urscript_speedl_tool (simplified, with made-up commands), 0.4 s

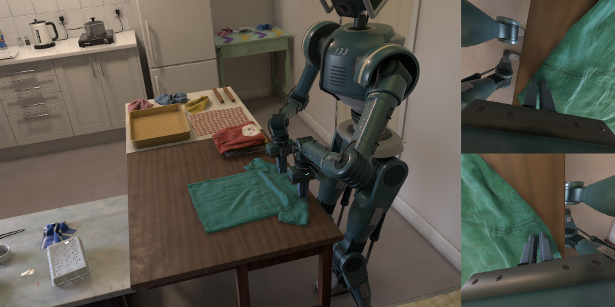R 138 861 1411, 2 100 -9, 95 0 30, 8. L 192 861 1232, -3 100 8, -96 -1 -29, 7. Base. Camera 1656, -4 48 88, 100 9 0

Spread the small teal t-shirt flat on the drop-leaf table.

right: speedl(in_tool([0.000, 0.003, -0.002, 0.00, 0.00, 0.00]), a=5)
right: rq_move(234)
left: speedl(in_tool([-0.001, -0.006, 0.000, -0.01, -0.01, -0.01]), a=5)
left: rq_move(235)
set_base([0.000, 0.000, 0.000])
